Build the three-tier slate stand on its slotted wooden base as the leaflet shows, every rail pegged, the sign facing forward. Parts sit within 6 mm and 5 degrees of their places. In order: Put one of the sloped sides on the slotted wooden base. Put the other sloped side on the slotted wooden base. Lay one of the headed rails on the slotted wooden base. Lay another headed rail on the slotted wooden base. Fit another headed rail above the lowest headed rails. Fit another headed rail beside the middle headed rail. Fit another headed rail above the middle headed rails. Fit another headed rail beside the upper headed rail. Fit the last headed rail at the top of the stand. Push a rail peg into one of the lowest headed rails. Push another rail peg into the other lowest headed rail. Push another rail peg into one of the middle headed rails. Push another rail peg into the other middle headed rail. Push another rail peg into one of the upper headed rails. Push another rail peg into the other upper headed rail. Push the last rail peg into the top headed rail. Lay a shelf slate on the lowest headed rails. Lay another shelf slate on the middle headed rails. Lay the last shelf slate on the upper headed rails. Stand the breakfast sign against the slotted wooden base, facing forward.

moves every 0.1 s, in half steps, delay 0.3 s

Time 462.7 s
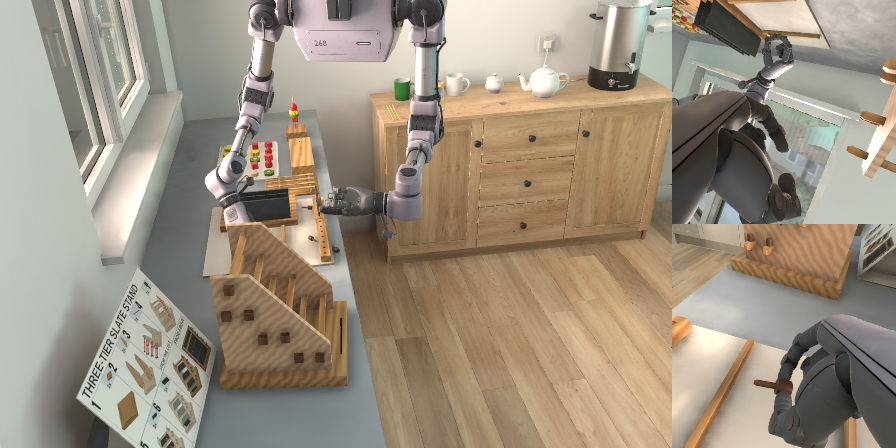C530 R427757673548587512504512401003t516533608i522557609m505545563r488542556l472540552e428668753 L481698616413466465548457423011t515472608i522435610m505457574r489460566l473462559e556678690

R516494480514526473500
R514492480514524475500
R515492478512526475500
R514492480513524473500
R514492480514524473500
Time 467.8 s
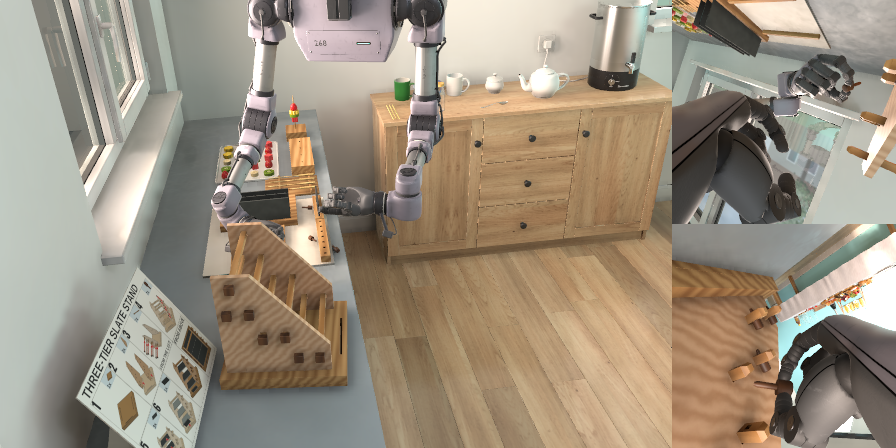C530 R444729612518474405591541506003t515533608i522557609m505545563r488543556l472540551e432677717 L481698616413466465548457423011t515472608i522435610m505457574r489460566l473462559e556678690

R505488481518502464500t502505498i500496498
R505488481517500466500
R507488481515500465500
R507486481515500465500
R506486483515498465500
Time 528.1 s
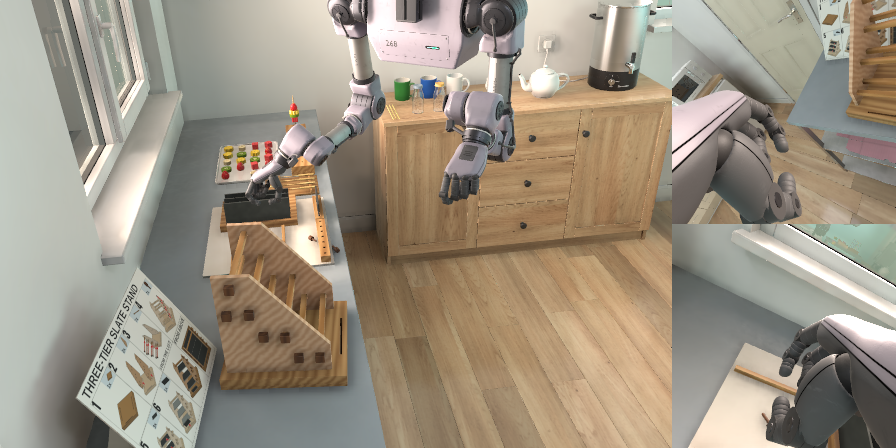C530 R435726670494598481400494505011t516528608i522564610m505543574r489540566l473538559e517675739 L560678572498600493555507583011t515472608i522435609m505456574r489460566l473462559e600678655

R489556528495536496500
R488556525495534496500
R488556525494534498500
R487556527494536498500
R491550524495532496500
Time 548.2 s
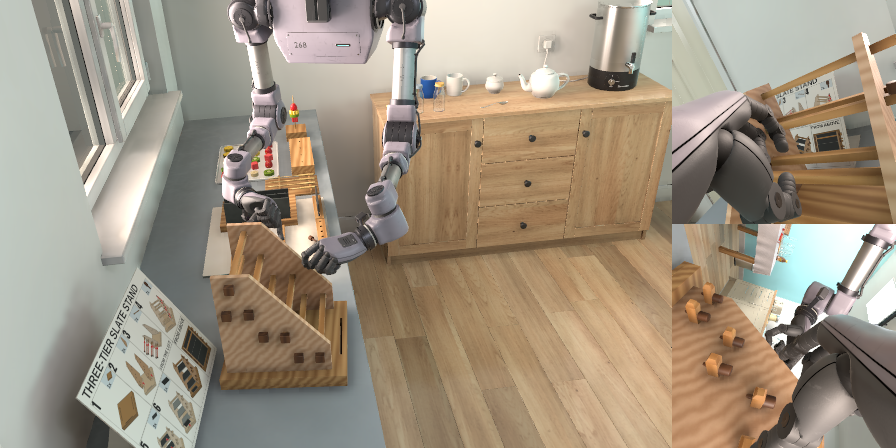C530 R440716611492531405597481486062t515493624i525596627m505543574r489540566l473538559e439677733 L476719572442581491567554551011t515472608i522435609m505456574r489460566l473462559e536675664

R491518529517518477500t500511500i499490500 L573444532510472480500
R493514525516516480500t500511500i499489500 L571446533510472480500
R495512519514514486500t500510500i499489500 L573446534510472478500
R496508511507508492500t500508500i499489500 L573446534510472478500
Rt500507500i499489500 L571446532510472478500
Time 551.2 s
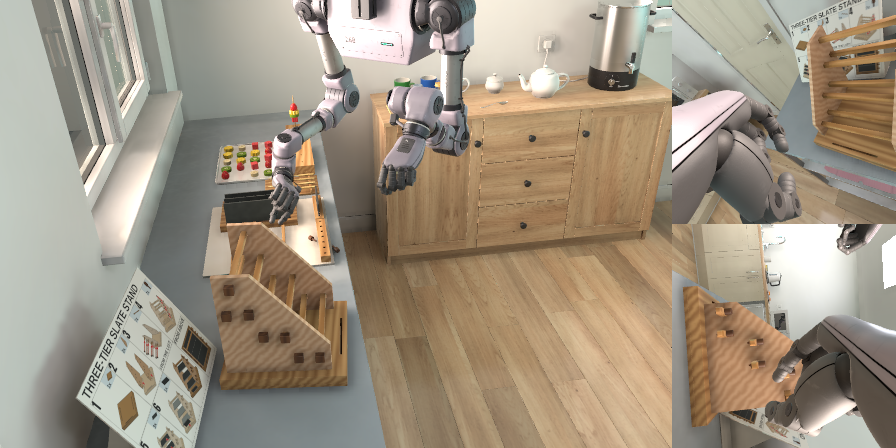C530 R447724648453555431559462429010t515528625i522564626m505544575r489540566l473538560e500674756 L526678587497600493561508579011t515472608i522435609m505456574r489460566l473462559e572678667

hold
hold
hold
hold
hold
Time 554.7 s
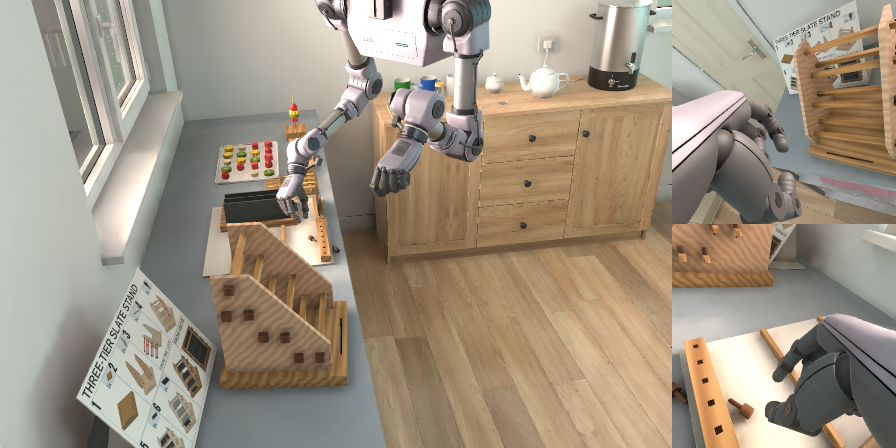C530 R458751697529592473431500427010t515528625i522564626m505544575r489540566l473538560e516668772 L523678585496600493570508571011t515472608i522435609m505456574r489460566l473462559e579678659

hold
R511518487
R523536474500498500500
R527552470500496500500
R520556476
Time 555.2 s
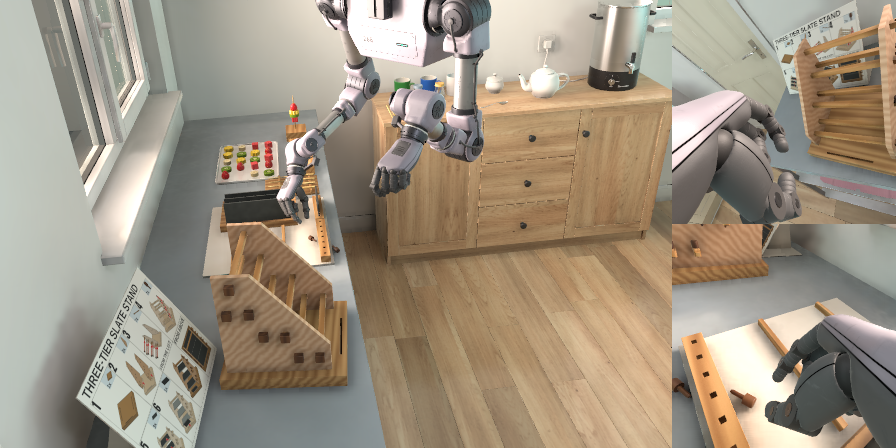C530 R459753698534590473429506430010t515528625i522564626m505544575r489540566l473538560e515668772 L523678585496600493570508571011t515472608i522435609m505456574r489460566l473462559e579678659

R509546486
R504530495
R499516502
hold
hold
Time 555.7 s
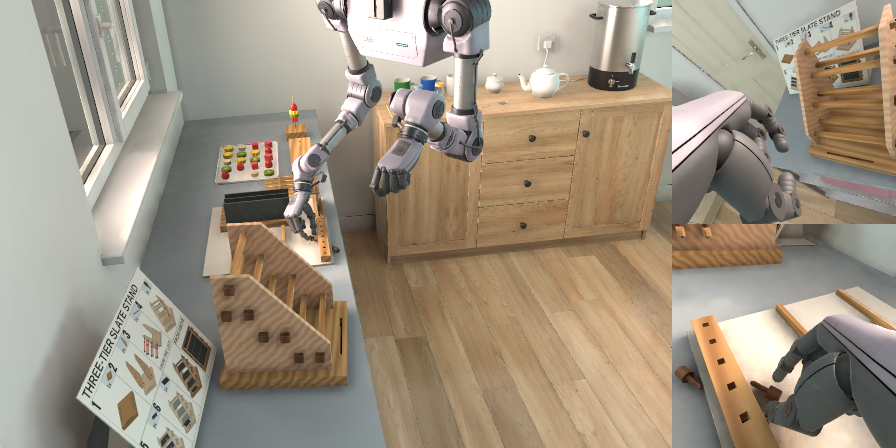C530 R464765692534590474430506429010t515528625i522564626m505544575r489540566l473538560e516672762 L523678585496600493570508571011t515472608i522435609m505456574r489460566l473462559e579678659

hold
R500504500t499504500i500496500
R500508500t499506500i499494500
hold
R503508499t498507499i499494499
Rt498508499i500494500
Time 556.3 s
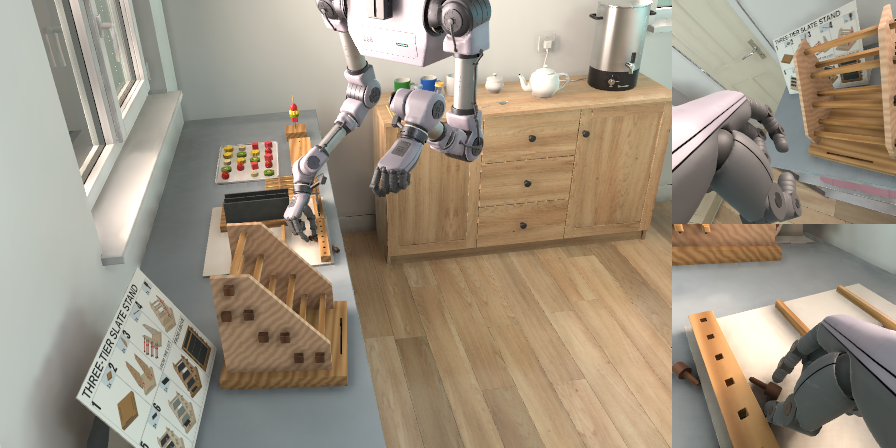C530 R464767693534590474430506429011t516528625i522564626m505544575r489540566l473538560e515673761 L523678585496600493570508571011t515472608i522435609m505456574r489460566l473462559e579678659

Rt498508499i500495500
R503508497499500502500t498505498i500499499
Rt498510497i500495497m500500498r500500499l500500498
Rt498513496i499493496m500500497r500500497
Rm500500497l500500497
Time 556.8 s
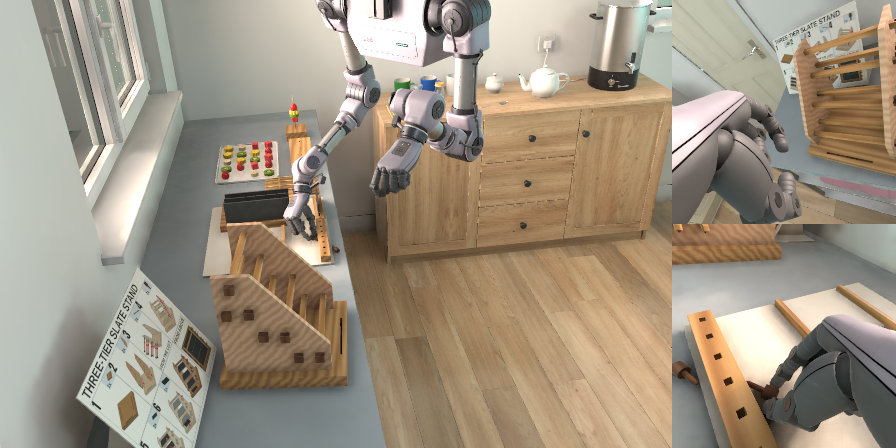C530 R463767693535590474430507429006t517529626i521556626m505544575r489540566l473538560e515673761 L523678585496600493570508571011t515472608i522435609m505456574r489460566l473462559e579678659

Rm500500497r500500497
Rm500500497r500500497l500500498
Rm500500497l500500498
Rm500500497r500500497l500500498
R501498498
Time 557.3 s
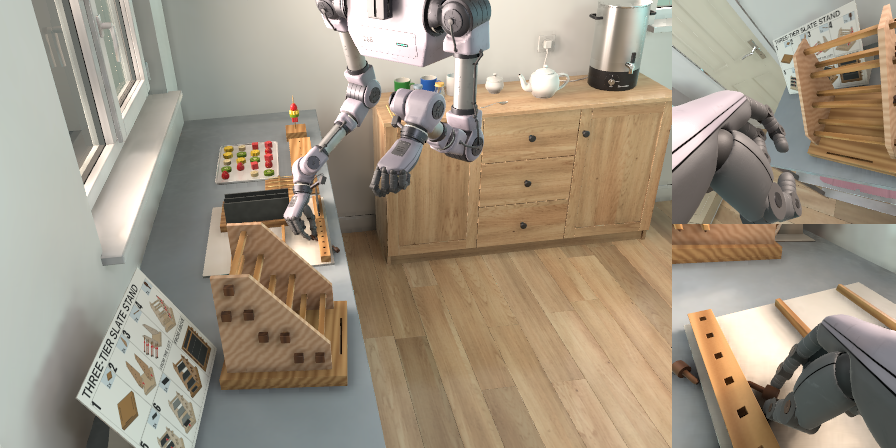C530 R464767693535590475430507429005t517529625i521555625m505544571r489540562l473538557e515673761 L523678585496600493570508571011t515472608i522435609m505456574r489460566l473462559e579678659

R501488498m500500497r500501497l500501498
R503480499
R504474501t502507498i499493498m500500497r500501498l500501498
R502468501t503508498r500501499l500501498
R494462498t501505499m500501498r500501499
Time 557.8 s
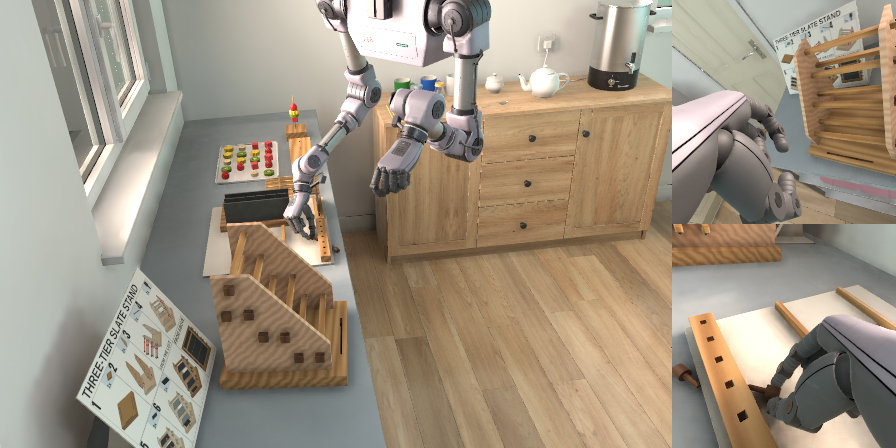C530 R464766693534590474430506429003t514532624i521556625m505544567r489540559l473538554e515673762 L523678585496600493570508571011t515472608i522435609m505456574r489460566l473462559e579678659

R468464490500496500500t500503499i500498499r500501499
R438472483500494500500t499496502i500505502m500500510r500498509l501498508
R411482475500492500500t499499501i500501502m500499511
R403494474500492500500t500501501
R401498473500492500500t500504500i500496500r500500503
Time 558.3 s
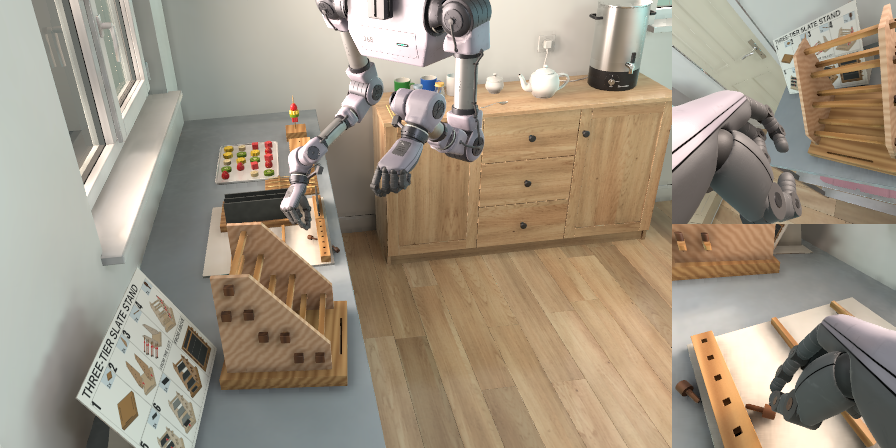C530 R460757692534590475431506428000t516539623i521551623m505545564r488542556l472540552e517671764 L523678585496600493570508571011t515472608i522435609m505456574r489460566l473462559e579678659

R399500472500492500500t500504501
R431500480500494500500t500504500
R471500491t500502499i500498499
Rt501506498i500492498m500500498r500500499l500500499
Rt501504498i500494498m500500497r500500497l500500497
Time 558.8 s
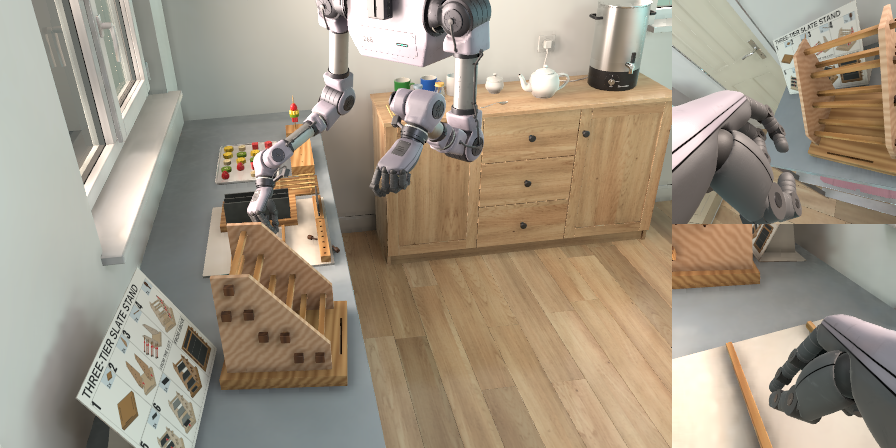C530 R435755684536590477437506423000t515539625i521551626m505543574r489540566l473537560e493675758 L523678585496600493570508571011t515472608i522435609m505456574r489460566l473462559e579678659

Rm500500497
R500500500m500500497
Rt500499501i500504502m500500499r500500499
Rt500482503i502518504
Rt499471503i503539503m500500503r500500501l500500501
Rt501460500i505549498r500500503l500500502
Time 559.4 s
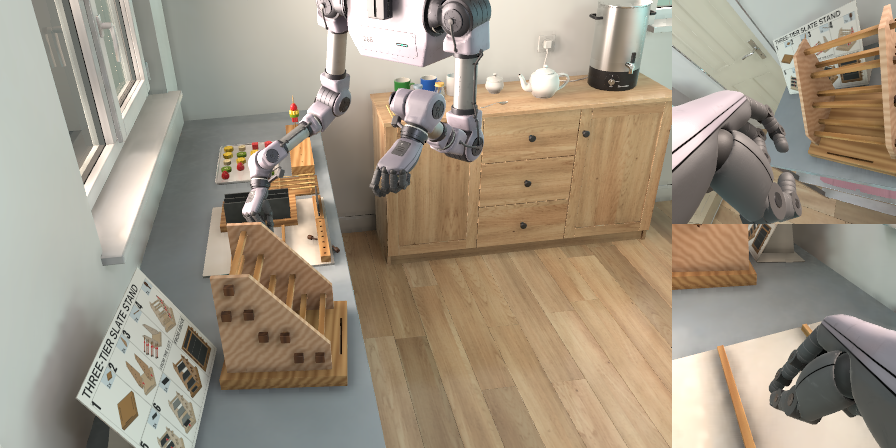C530 R433755684537590477437506423000t515540624i521550625m505544571r489540563l473537557e490676757 L523678585496600493570508571011t515472608i522435609m505456574r489460566l473462559e579678659

Rt501465497m500500503
Rt501476496l500500502
Rt500487497i501506498
Rt500494498
hold
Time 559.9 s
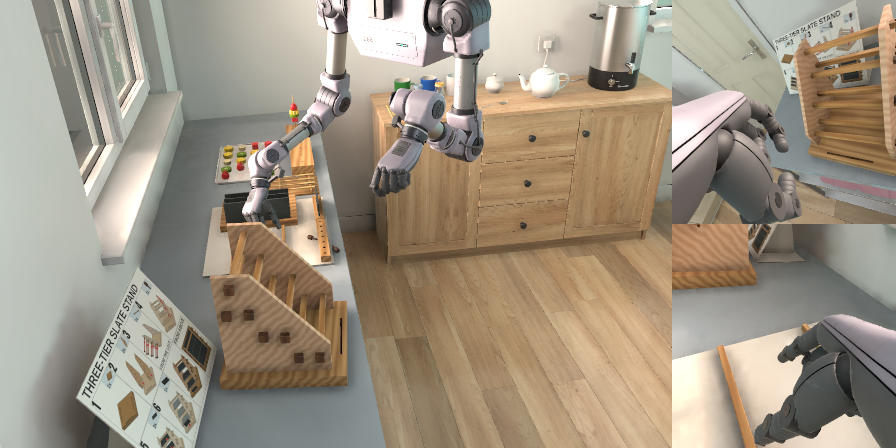C530 R433755684537590477437506423055t515501626i525599627m505544573r489540565l473537559e490676757 L523678585496600493570508571011t515472608i522435609m505456574r489460566l473462559e579678659

Rt500504501i500499500
R513500505501496503500t500508501i500497500
R532500512504492506500t500511501i500494500
R559502520506486511500t500511500i500494499
R576502525507480515500t500510496i500495498
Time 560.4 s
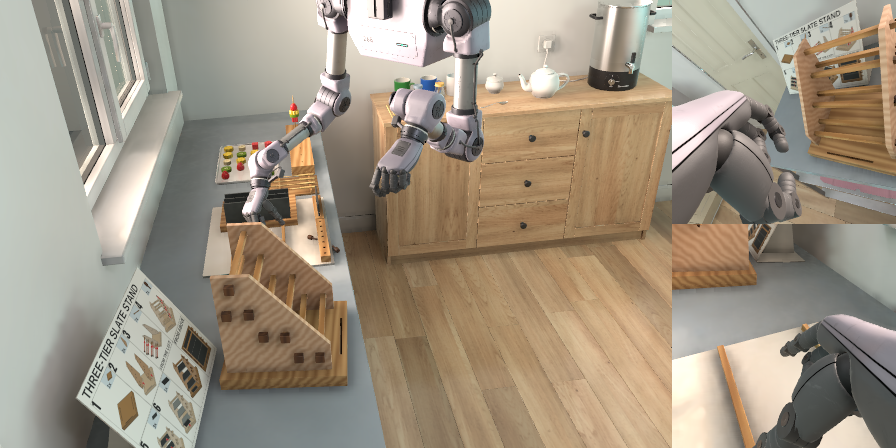C530 R433755684537590477437506423069t515489623i525601626m505543574r489540566l473537560e490676757 L523678585496600493570508571011t515472608i522435609m505456574r489460566l473462559e579678659

R585504528509476516500t500511491i500494497
R587504531509476516500t500511487i499492493
R570502525508480514500t500510487i499490489
R551502517505486510500t500510492i500490486
R529500509502492505500t500510497i500491491
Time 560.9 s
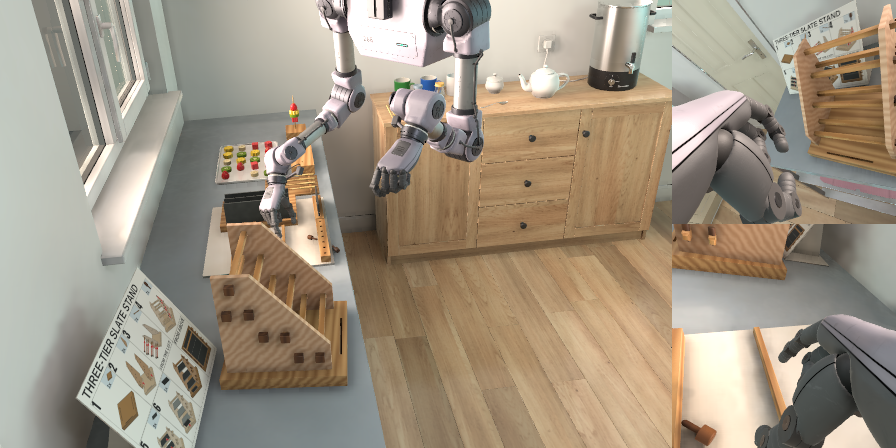C530 R448756690529595487448504415045t516507621i524591625m505543574r489540566l473537560e504674761 L523678585496600493570508571011t515472608i522435609m505456574r489460566l473462559e579678659

R511500504t500507499i499491495
Rt500505500i499490499
Ri500495500
Rt500501500i500495500
Ri500496500
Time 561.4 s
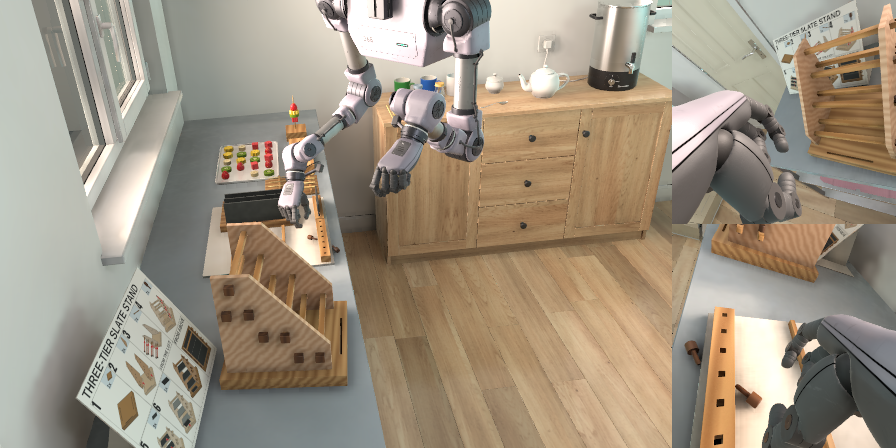C530 R460756694522597494458504409023t516521609i524576610m505543574r489540566l473537560e515672763 L523678585496600493570508571011t515472608i522435609m505456574r489460566l473462559e579678659

Rt500501500
Rt500502500
hold
R504510500500502500500t500501499i500497499m500500499l500500499
R514528497500506500500t500501500i500499500m500500501l500500499
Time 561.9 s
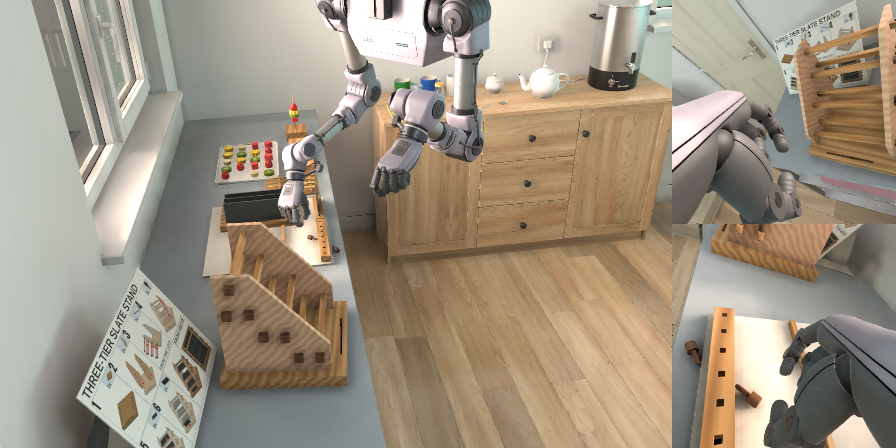C530 R460756694522597494458504409015t516525608i523566610m505543574r489540566l473537560e515672763 L523678585496600493570508571011t515472608i522435609m505456574r489460566l473462559e579678659

R519546495500508500500i500499500m500500501
R517556494500508500500t500502500i500501500m500500501l500500501
R512554496500506500500i500501500l500500501
R505540498
R502522501
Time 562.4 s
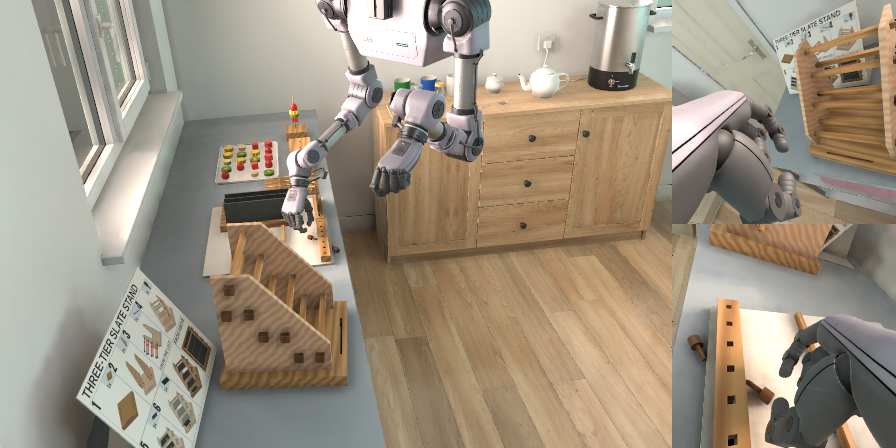C530 R462762694522597493455504411012t516527608i522563609m505543575r489540566l473537559e516673761 L523678585496600493570508571011t515472608i522435609m505456574r489460566l473462559e579678659

hold
hold
R500500500
hold
R500502500t500502500i500497500
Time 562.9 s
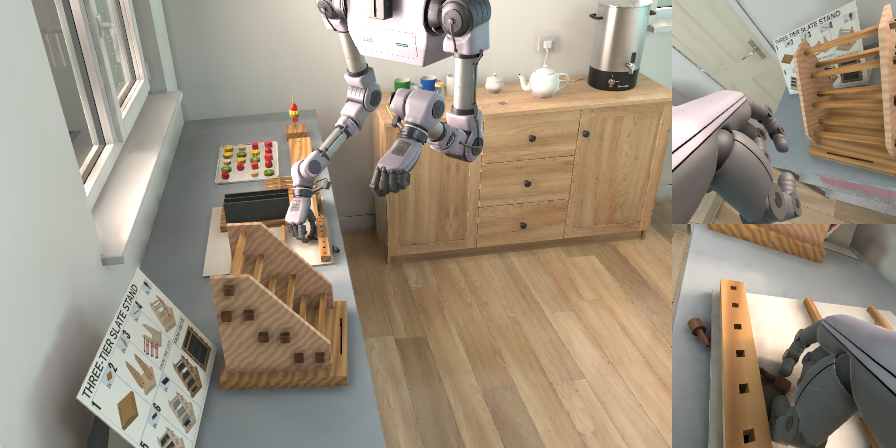C530 R464770693522597493452504412010t516529608i522564609m505543575r489540566l473537560e515674757 L523678585496600493570508571011t515472608i522435609m505456574r489460566l473462559e579678659

R500504500t500504500i500495500
R500504500
Rt500503500i500496500
Ri499496500
Rt500499500i500499500m500500499
Rt500501499i500498499m500500497r500500498l500500498
R501504503t500503499i500497498r500500497
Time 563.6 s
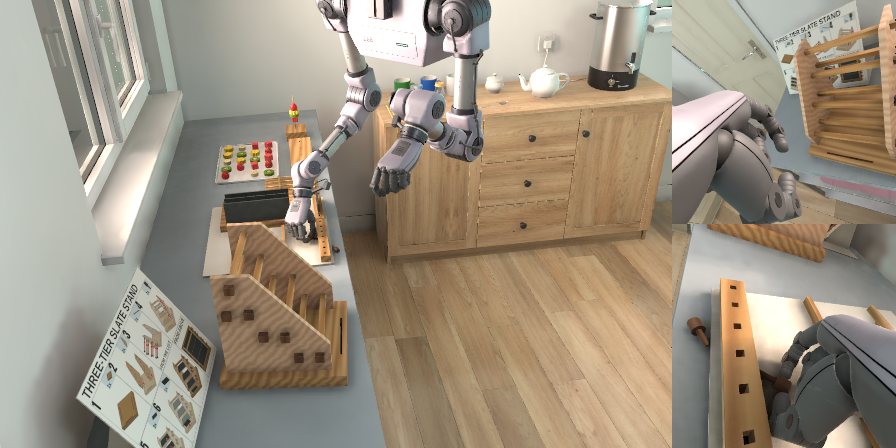C530 R464771693522597492452504412005t516532608i522560609m505543575r489540566l473537560e515674756 L523678585496600493570508571011t515472608i522435609m505456574r489460566l473462559e579678659

Rt500503499m500500497l500500497
Rt500504499i500495499m500500497r500500497
Rm500500497r500500497l500500498
Rt500504499m500500497l500500498
Rm500500497r500500497l500500498
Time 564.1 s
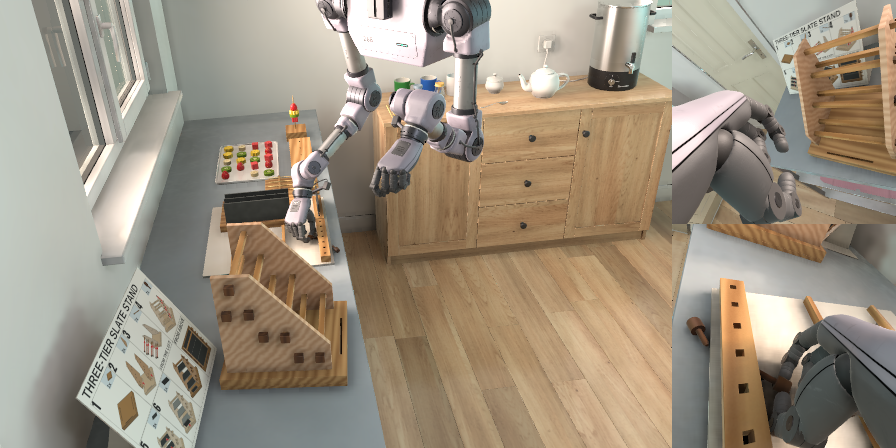C530 R464771693522597492452504412004t516532607i522558609m505544571r489540563l473537557e515674756 L523678585496600493570508571011t515472608i522435609m505456574r489460566l473462559e579678659

hold
R501498503t501505499m500500497r500501497l500501498
R501488503
R502480501t501504499m500500497l500501498
R502476501t501501500i500497499m500501499r500502500l500501499
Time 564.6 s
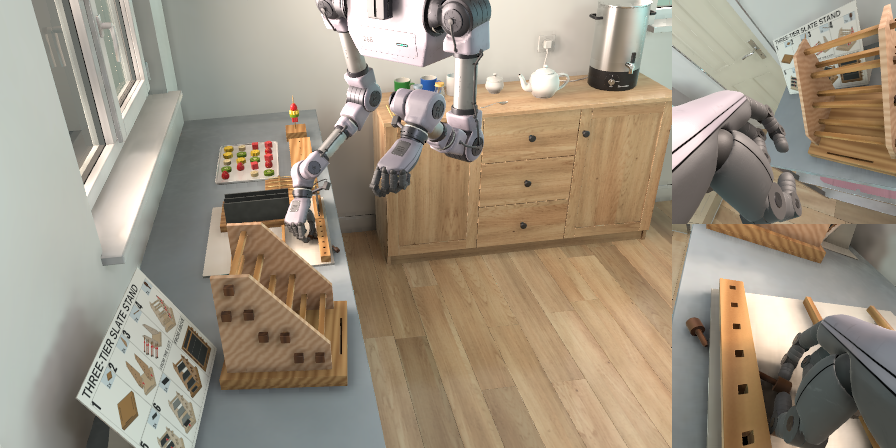C530 R464771693522597492452504412003t515532608i522558609m505544567r489540559l473537555e515674756 L523678585496600493570508571011t515472608i522435609m505456574r489460566l473462559e579678659

R500472500m500501501r500501501l500501500
R500466500m500500502r500500502l500500501
R487464495500502500500t500502499i500498498m500500503r500499502
R458466486500504500500
R428476477500506500500
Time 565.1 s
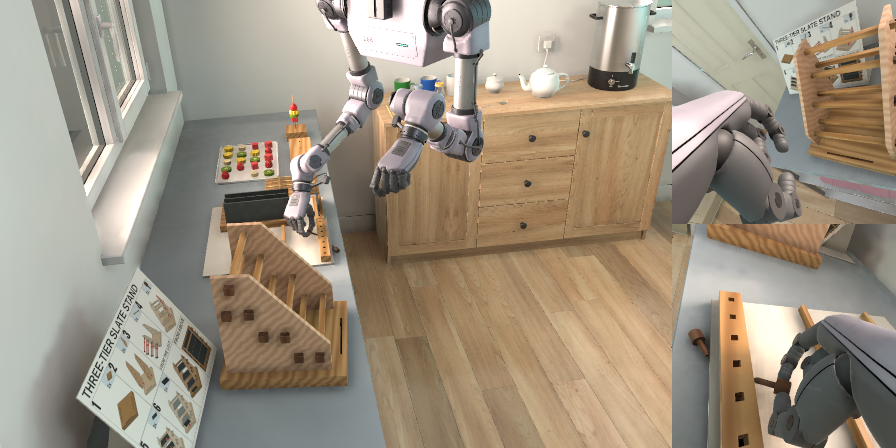C530 R464765693522597493452504412004t516532608i522558610m505544565r488542558l472539553e517673758 L523678585496600493570508571011t515472608i522435609m505456574r489460566l473462559e579678659

R408488471500508500500
R404496470500510500500
R403498469500510500500
R404500470502510501500
R404500470502510501500
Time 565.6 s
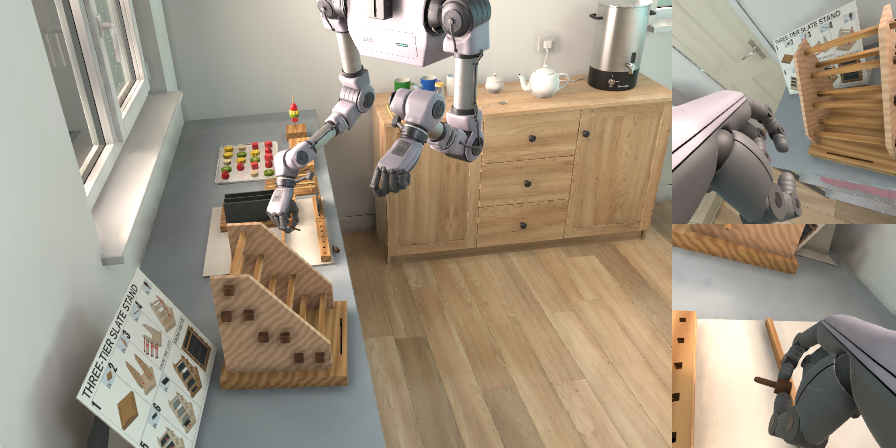C530 R448759688522597492448504415004t515532608i522558609m505544567r488541559l473539553e509675757 L523678585496600493570508571011t515472608i522435609m505456574r489460566l473462559e579678659

R418500473500508500500
R435498479500506500500t501503499i500497499l500500501
R459498489i500498499m500500499
R482500495t501502499
Rm500499500r500500501
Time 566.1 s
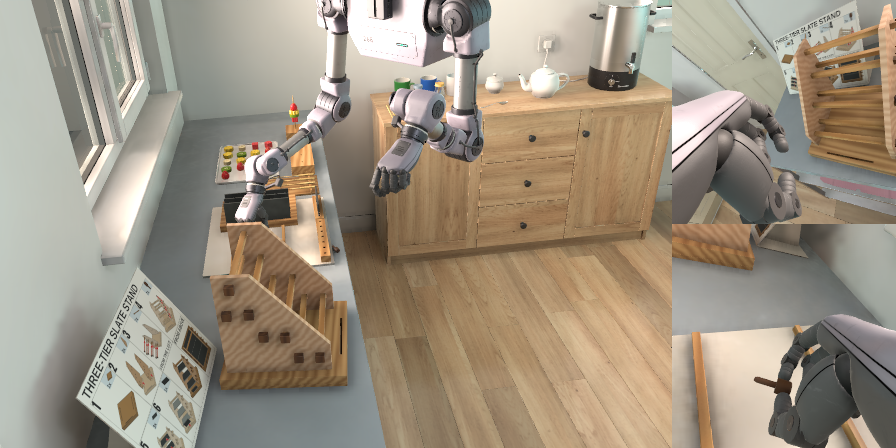C530 R424759680522597490441505419004t515532608i522558609m505544567r488541559l473539553e490677748 L523678585496600493570508571011t515472608i522435609m505456574r489460566l473462559e579678659

hold
Rm500500501
R502510501
R502530501
R503544499499502502500
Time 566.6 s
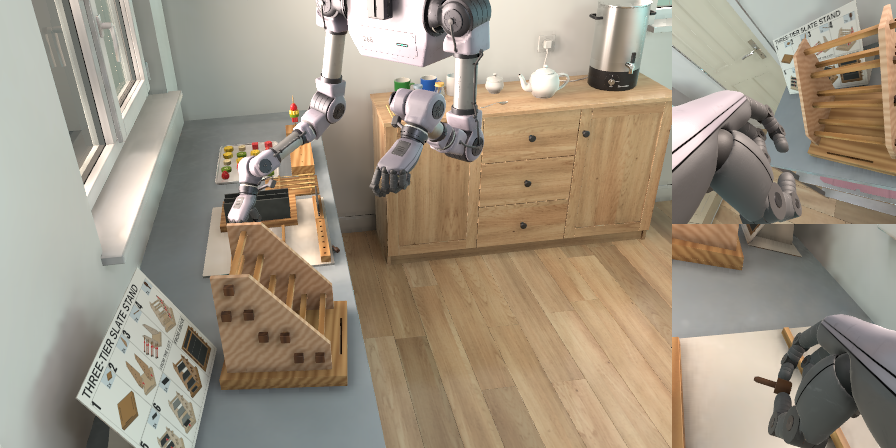C530 R421759680522597490440505420004t515532608i522558609m505544567r488541560l473539554e485677745 L523678585496600493570508571011t515472608i522435609m505456574r489460566l473462559e579678659

R503548499
R502542501502500501500
R502532501
R500518500
hold
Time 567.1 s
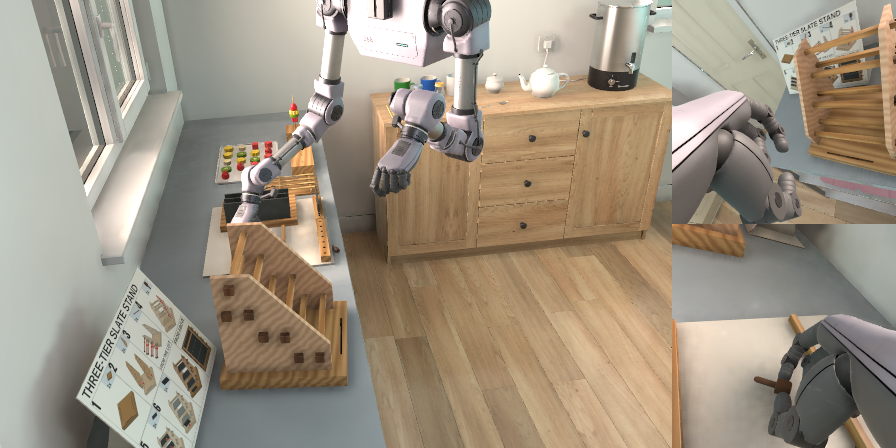C530 R421766679521597490440505420004t515532608i522558609m505544568r488541560l473539554e483677741 L523678585496600493570508571011t515472608i522435609m505456574r489460566l473462559e579678659

hold
Ri500499500
Rt500501500
Rt500499500i500501500
hold
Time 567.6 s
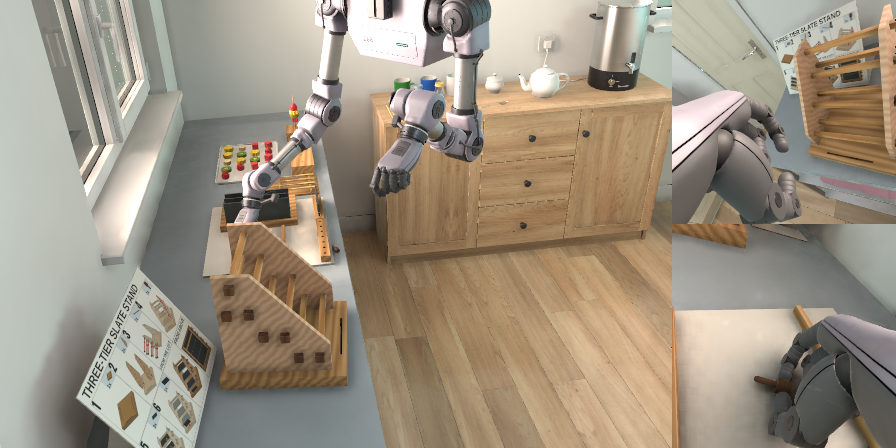C530 R421771680521597491440505420004t516532608i522557609m505544568r488541560l473539554e482677739 L523678585496600493570508571011t515472608i522435609m505456574r489460566l473462559e579678659

Rt500499500i500501500
R500502500t500498500i500502500
Rt500496500i500503500
Rt500495500i500505500
hold
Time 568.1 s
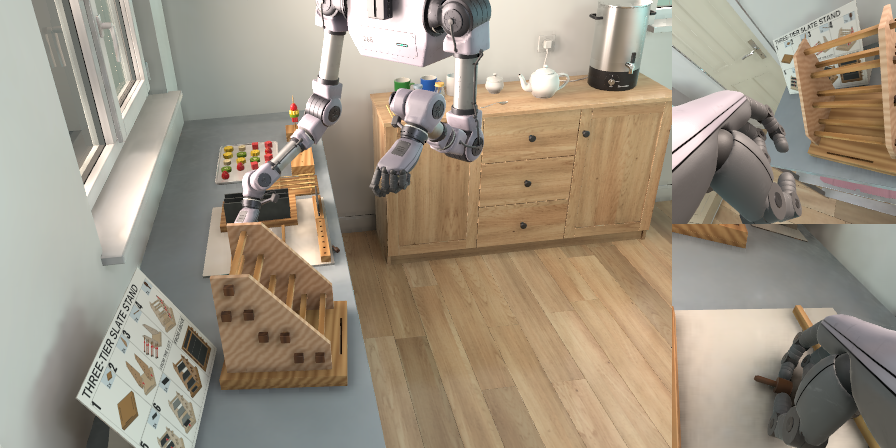C530 R421771680521597491440505420005t516531607i522558608m505544568r488541560l473539554e482677739 L523678585496600493570508571011t515472608i522435609m505456574r489460566l473462559e579678659

Rt500497500i500504501
Rt500499501
Rt500502501i500503502m500499507r500499506l500499505
Rt500502500i500500501m500499506r500499505
Rt500504499i500497499m500500501r500500501l500500501
Rt500504499i500496499m500500497r500500497l500500498
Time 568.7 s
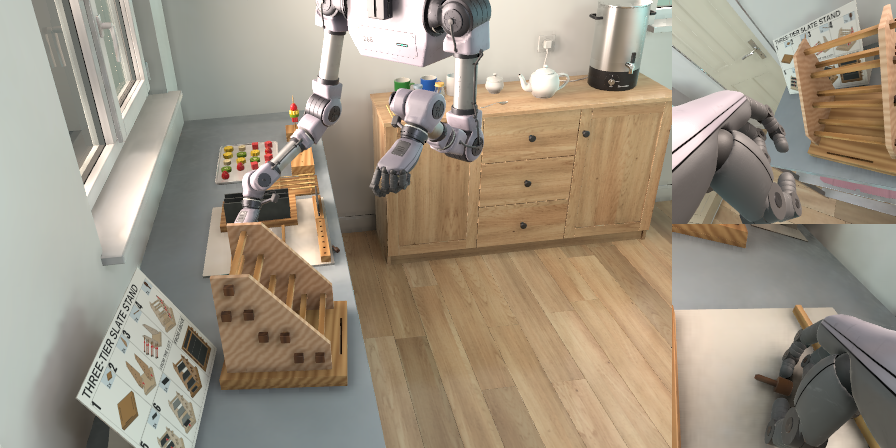C530 R421771680521597491440505420012t516526607i522563608m505544568r488541560l473539554e481677739 L523678585496600493570508571011t515472608i522435609m505456574r489460566l473462559e579678659

R502488501t500500501i500502501m500500502r500500502l500500501
R500472500
R500464500r500500503
R500468500
R500480500
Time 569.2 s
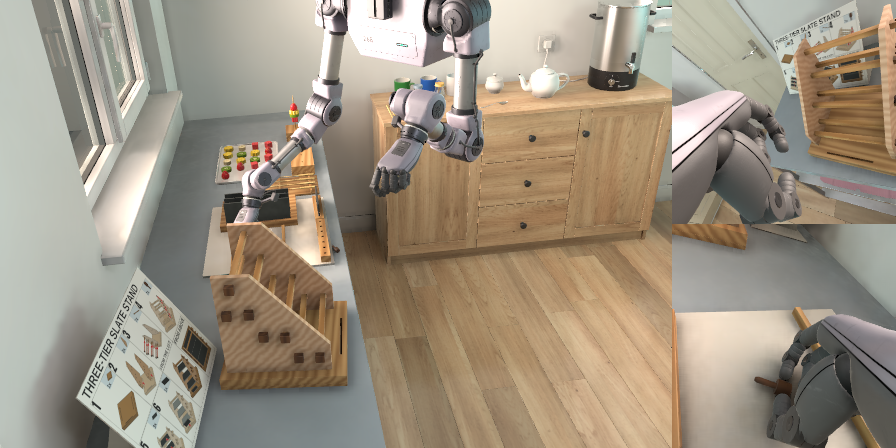C530 R421769680521597491440505420008t516530608i522562609m505543572r489540564l473538558e482677739 L523678585496600493570508571011t515472608i522435609m505456574r489460566l473462559e579678659

hold
hold
hold
R494484504499504497500
R488466510497506497500
R484460513495506496500
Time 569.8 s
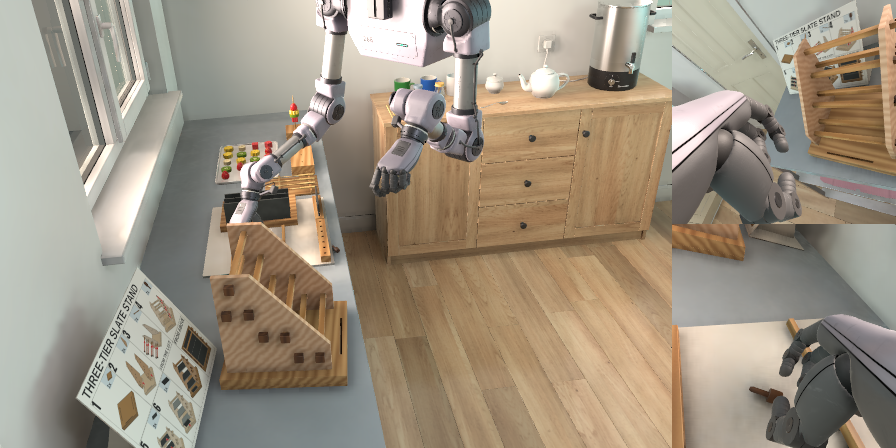C530 R421764680521597491440505420011t516528608i522564609m505543575r489540566l473538559e485677743 L523678585496600493570508571011t515472608i522435609m505456574r489460566l473462559e579678659

R487466512497506497500
R492480505499504497500
R497492501499502497500
hold
hold
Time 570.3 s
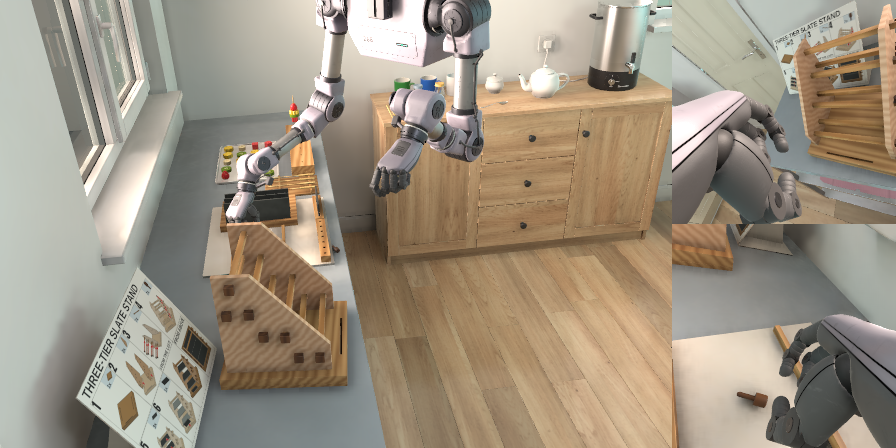C530 R419757682523597488437505423011t516528608i522564609m505543575r489540566l473538559e484677748 L523678585496600493570508571011t515472608i522435609m505456574r489460566l473462559e579678659

hold
hold
R500502500
hold
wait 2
R506522500500506500500
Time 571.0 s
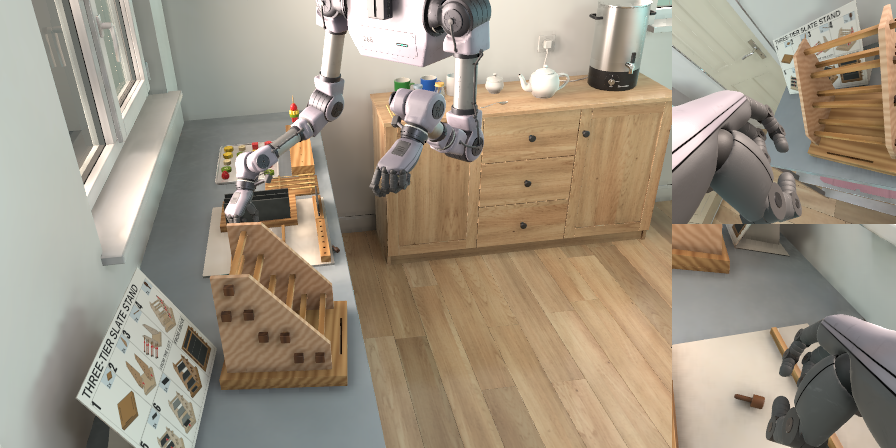C530 R418756682524596487436505424011t516528608i522564609m505543575r489540566l473538559e484677749 L523678585496600493570508571011t515472608i522435609m505456574r489460566l473462559e579678659

R511546498500514500500
R513558494500512500500
R512556492501508503500
R507540492501504503500
R508528495
R501512496
